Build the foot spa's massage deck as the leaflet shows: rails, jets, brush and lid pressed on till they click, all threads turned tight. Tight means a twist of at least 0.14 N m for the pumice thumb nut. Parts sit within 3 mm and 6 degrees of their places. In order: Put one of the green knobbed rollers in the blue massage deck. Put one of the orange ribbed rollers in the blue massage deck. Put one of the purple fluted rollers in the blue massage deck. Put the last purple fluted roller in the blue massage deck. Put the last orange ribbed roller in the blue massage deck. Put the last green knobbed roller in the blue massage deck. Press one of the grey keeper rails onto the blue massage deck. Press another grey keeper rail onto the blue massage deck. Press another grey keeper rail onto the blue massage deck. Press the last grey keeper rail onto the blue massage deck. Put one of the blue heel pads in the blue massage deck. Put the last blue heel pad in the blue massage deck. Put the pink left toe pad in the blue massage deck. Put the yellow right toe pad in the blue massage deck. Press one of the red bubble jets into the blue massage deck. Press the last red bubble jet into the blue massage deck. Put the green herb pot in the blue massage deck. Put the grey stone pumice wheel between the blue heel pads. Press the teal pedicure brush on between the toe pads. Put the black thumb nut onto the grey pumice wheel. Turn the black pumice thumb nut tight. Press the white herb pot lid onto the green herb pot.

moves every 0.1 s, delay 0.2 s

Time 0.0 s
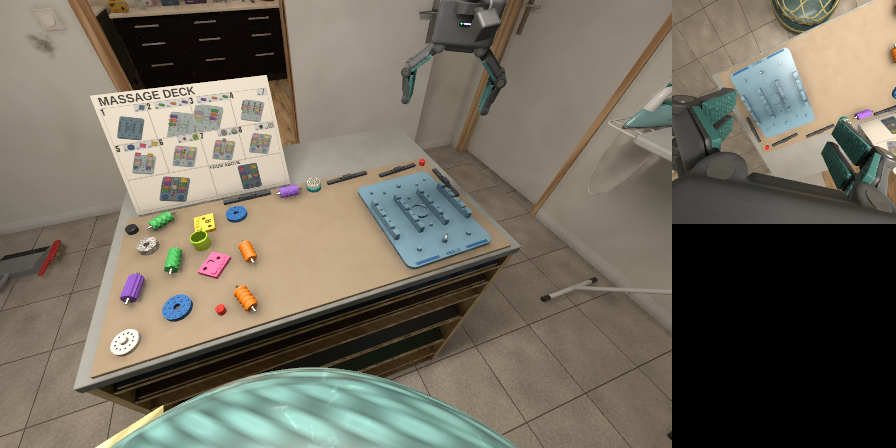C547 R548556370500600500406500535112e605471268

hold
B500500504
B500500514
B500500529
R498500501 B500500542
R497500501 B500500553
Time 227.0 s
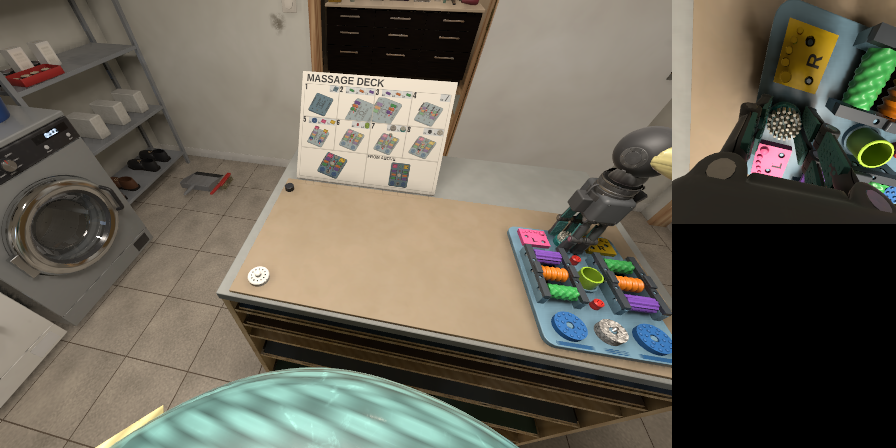C547 R637630357500600500482500402040e677545247

R499498500
hold
hold
R499498500500500500510
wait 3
R500497500
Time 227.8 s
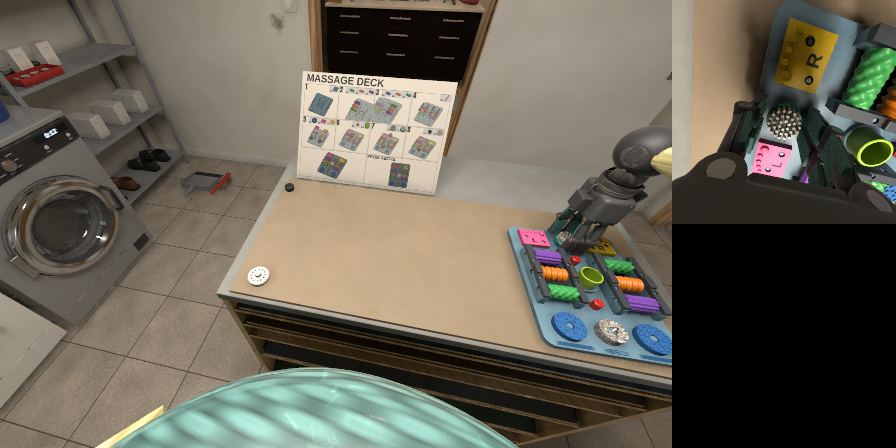C547 R637630357500600500482500402051e677545247

R499492500
R494484501
R487476504
R473476509e493488514
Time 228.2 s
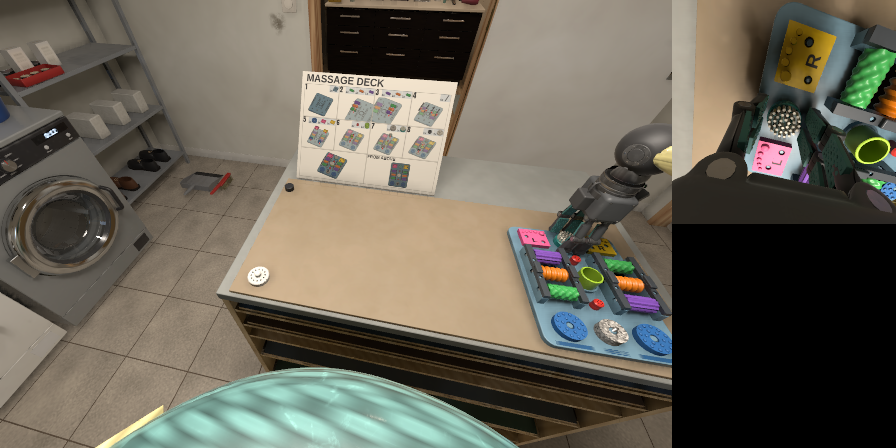C547 R637628357500600500482500402051e677544247

R455484514e488487527
R444493518500498500500e483485537
R440497519500497500500e480486541
R440499519500497500500e478487542
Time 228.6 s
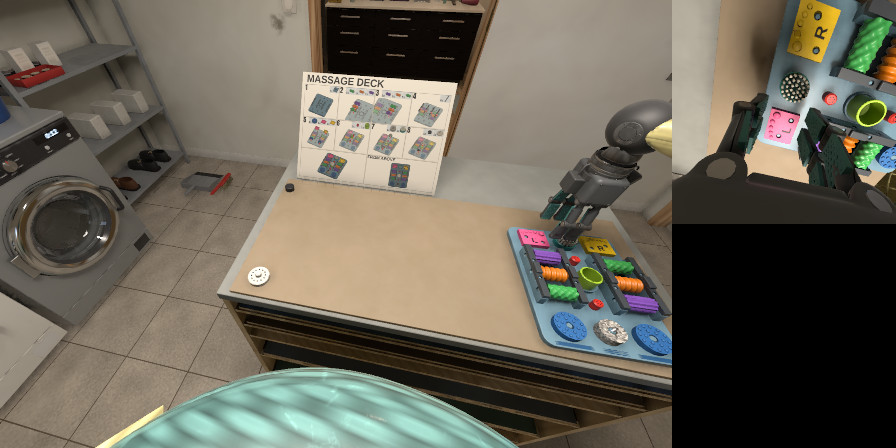C547 R626619361500600500482500402051e673539253

R441500519500497500500e476489543
R440499519501497501500e474490542
R440500519501497501500e472490542
R440500518500497501500e469491542
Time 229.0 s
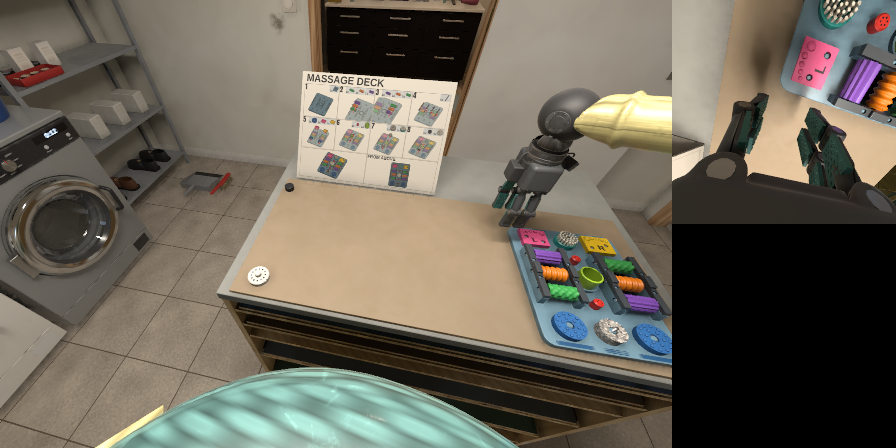C547 R596619370501600500487500401051e660531276

R440500519500497501500e467494542
R440500519500497501500e465496541
R441499519501497500500e464496539
R441500519501497500500e462497538
